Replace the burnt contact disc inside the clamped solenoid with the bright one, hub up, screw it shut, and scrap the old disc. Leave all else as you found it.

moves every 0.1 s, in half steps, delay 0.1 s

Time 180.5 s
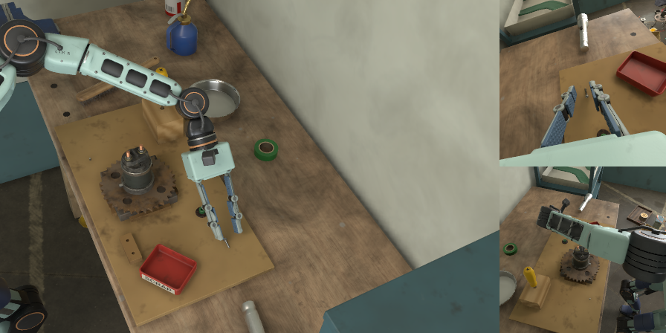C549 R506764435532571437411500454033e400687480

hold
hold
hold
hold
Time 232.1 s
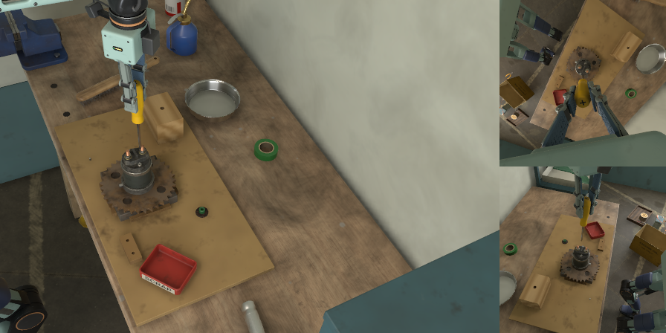C549 R456698463500600500526500597026e381629417

R501520498
hold
hold
R499498502
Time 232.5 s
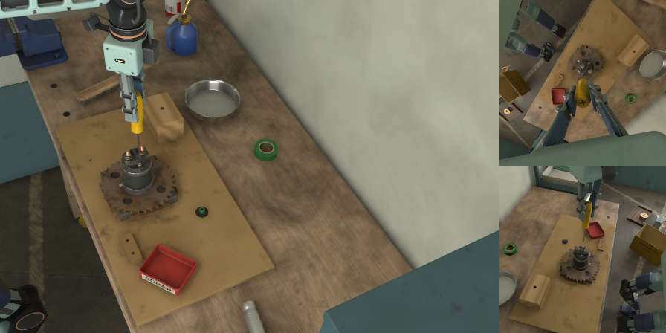C549 R456702462500600500521500598026e381629417

hold
hold
hold
hold
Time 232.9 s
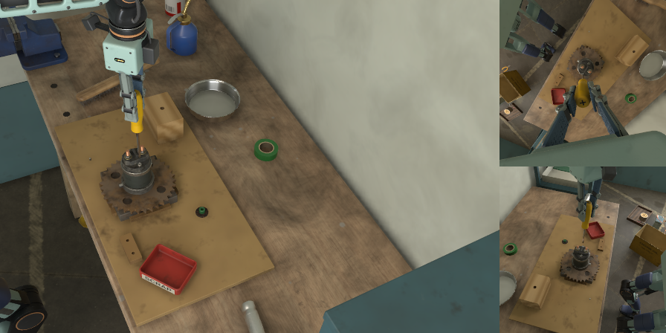C549 R456702462500600500521500598026e381629417

hold
hold
hold
hold
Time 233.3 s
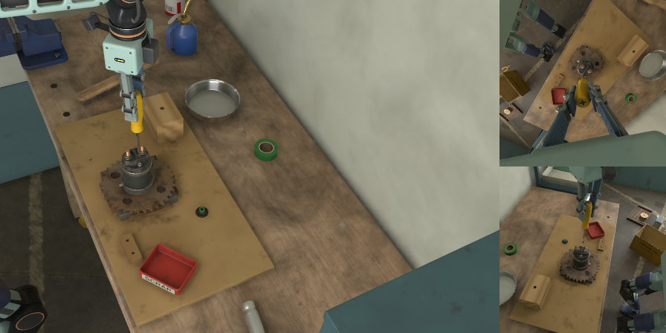C549 R456702462500600500521500598026e381629417

hold
hold
hold
hold
